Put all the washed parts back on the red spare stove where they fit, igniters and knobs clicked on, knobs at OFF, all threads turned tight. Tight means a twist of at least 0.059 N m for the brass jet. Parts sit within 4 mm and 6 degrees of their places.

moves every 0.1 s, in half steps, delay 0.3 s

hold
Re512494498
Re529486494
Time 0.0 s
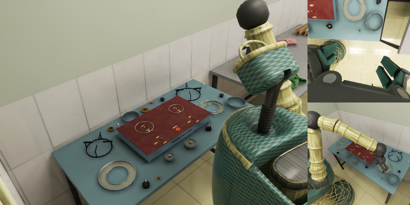C534 R636677592500600500589500545112e589568494

hold
Re514494496
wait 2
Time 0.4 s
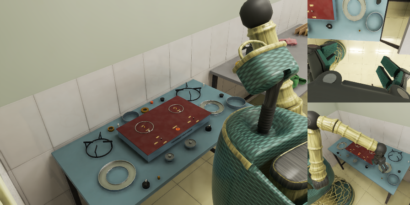C534 R636677592500600500589500545112e592566493

hold
hold
B503500508
B510500525
R494500503 B517501542
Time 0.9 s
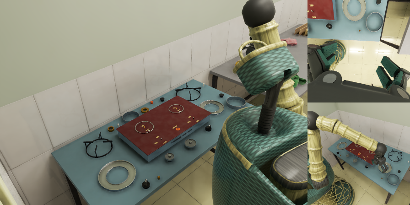C534 R636677592500600500589500545112e594565493

R489502506 B520501550
R492500501 B519501547
B514500535
R507496495 B507500518
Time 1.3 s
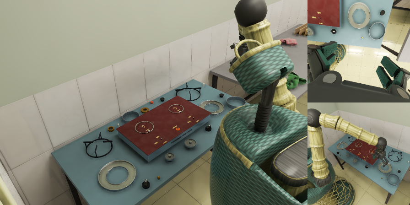C534 R617677599499600500585500553112e587565496

R508498497
hold
hold
hold
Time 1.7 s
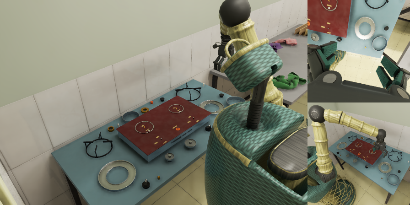C534 R599677604500600500580500560112e575566499

R500506500
R506514499
R514532500500496500500
R520552501500494500460
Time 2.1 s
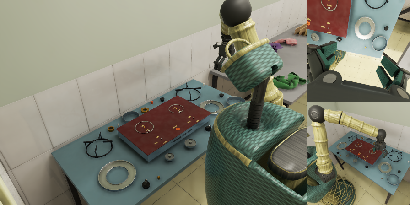C534 R599677604500600500580500560112e575565499

R528576500500494500460e518506546
R534594499500494500460e522510557
R536604501500492500460e532514568
R538606501500490500460e538516573
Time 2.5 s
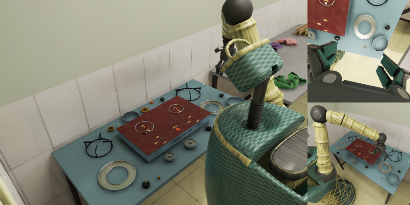C534 R603686604500600500578500562106e577566504

R540606500502490500471e543520577
R540606500502490500500e548524580
R540604500502490500500e550530582
R538606501500492500500e552534584
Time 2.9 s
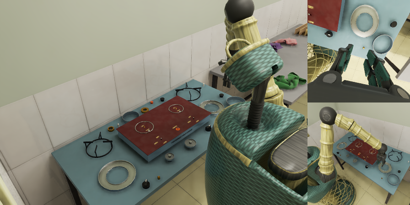C534 R611708605500600499574501567031e584569518

R536604501500492500500
R535600501502492500500
R530590500502494500500
R522580499502496498500
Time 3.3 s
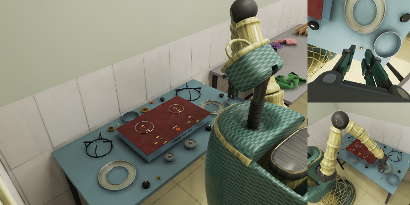C534 R620731605500600499569501572029e594575537

R512564498
R504544499500498500500
R500524498
R500512498
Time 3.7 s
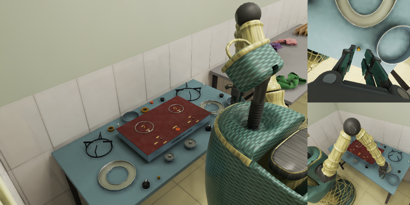C534 R626751605500600500566500575029e605585553

R500506498
R500504500
R500504500
hold
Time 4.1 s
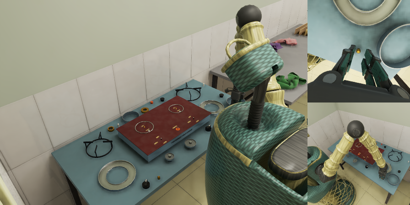C534 R626756605500600499566500575029e608589558

hold
hold
hold
hold
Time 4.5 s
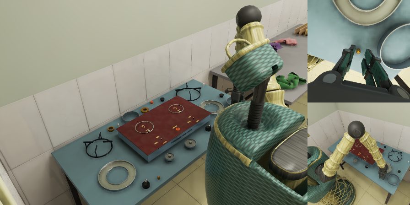C534 R626757605500600500566500575029e608590559

R498508498
R496516499e498512512
R496524499e500516518
R496528501502500500500e507518519
R498526498e508518517
R500516498e506512511
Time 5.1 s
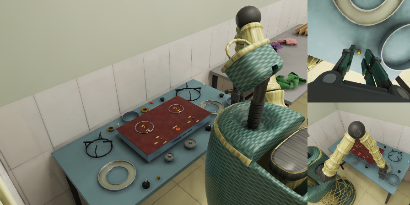C534 R626759605500600499566500575029e608591560

R500506500
hold
hold
R500498498500500500480
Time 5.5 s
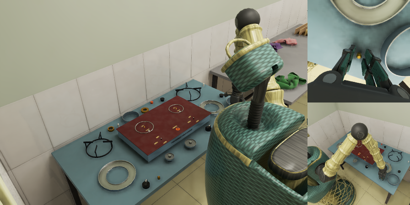C534 R625764605500600500566500575029e609594564

hold
hold
hold
R500500500500500500496
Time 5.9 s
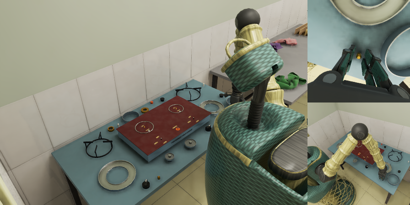C534 R625764605500600500566500575027e609594564

hold
R500500500500500500504
hold
hold
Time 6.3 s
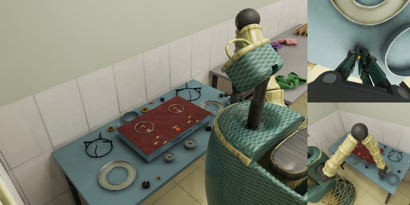C534 R625764605500600500566500575011e609594564

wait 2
R498494498
R498486498500498500500
R490474499500492500500
R476466499500484500500
R453458498500468500500
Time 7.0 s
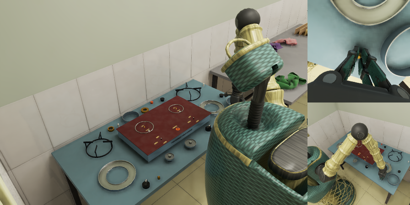C534 R625763605500600500566500575011e609594564

R433454499500452500500
R413458500500436500500
R401464498500426500500e461478465
R391468499500422500500e463480467
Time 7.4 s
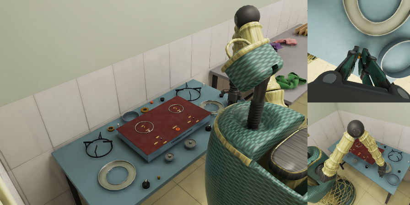C534 R618756605500600500551500586011e606589558

R389468499500420500500e474484471
R391468499500418500500e483486476
R391470499500418502500e487488480
R389470499500418502500
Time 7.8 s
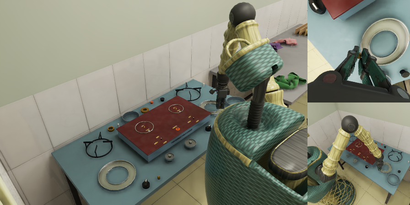C534 R596748604501600500498500600011e598584550

R389468499498418502500
R389468499498420500500
R391470499500420502500
R391472499500420502500e497504505
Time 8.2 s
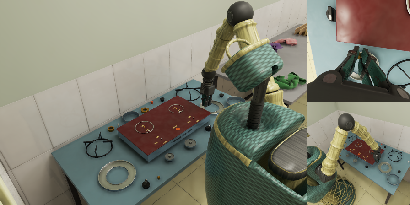C534 R573742604501600500440500580011e593581545

R391470499500420502500
R393472499500422500500
R399474500500426502500
R415484500498436502500
